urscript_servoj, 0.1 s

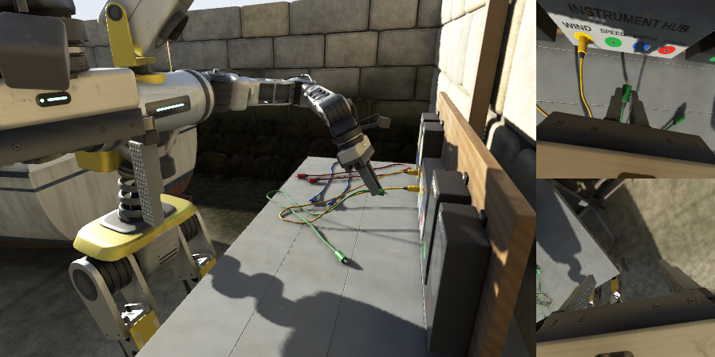R joints 116 71 -87 101 -75 115 -134, 380 -370 292, 0 0 -100, -21 -98 0, 110. L joints 75 68 -82 122 56 -72 61, 466 270 100, 50 2 -86, 3 -100 0, 13. Torso joints 427. Base. Camera 619 -491 422, -47 80 -36, 87 49 -4
servoj([2.0279, 1.2346, -1.5198, 1.7583, -1.3152, 2.0119, -2.3463]) # right
rq_move(0) # right
servoj([1.3155, 1.1789, -1.4262, 2.1377, 0.9840, -1.2653, 1.0661]) # left
rq_move(224) # left
set_torso([0.427])
set_base([0.000, 0.000, 0.0000])

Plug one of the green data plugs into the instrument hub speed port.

servoj([1.2904, 1.1863, -1.4299, 2.0907, 0.9516, -1.2648, 1.1072]) # left
rq_move(254) # left
set_base([0.000, 0.000, -0.0001])
